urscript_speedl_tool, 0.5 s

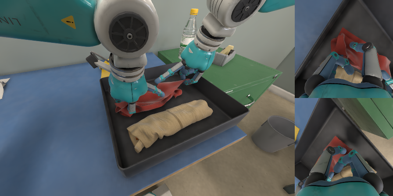R 122 209 320, -14 95 28, 35 31 -88, 0, tips 0 -1 118, -18 0 79, 0 10 123, -102 0 103. L -52 225 220, -13 96 26, -29 -29 91, 26, tips 0 28 123, -17 0 79, 0 -12 123, -98 0 106. Base. Head -26 43. Camera 264, 0 68 73, 100 0 0

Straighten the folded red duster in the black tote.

speedl(in_tool([0.000, 0.000, 0.000, 0.00, 0.00, 0.00]), a=5) # right
rq_move(254) # right
set_thumb([0.000, 0.000, 0.000]) # right
set_index([0.000, 0.000, 0.000]) # right
set_middle([0.000, 0.000, 0.000]) # right
set_ring([0.000, 0.000, 0.000]) # right
speedl(in_tool([0.003, 0.009, -0.005, 0.00, 0.00, 0.00]), a=5) # left
rq_move(202) # left
set_thumb([0.000, 0.000, 0.000]) # left
set_index([0.000, 0.000, 0.000]) # left
set_middle([0.000, 0.000, 0.000]) # left
set_ring([0.000, 0.000, 0.000]) # left
set_base([0.000, 0.000, 0.000])
set_head([0.00, 0.00])
